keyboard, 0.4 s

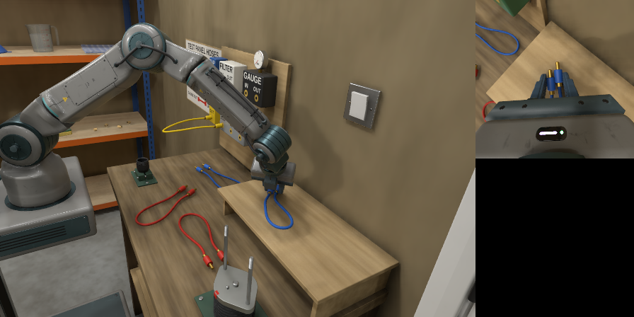R 126 464 788, 15 83 54, 96 0 -28, 32. Camera 582, 2 43 90, 100 -5 0

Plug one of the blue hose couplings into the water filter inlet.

> f5 z24
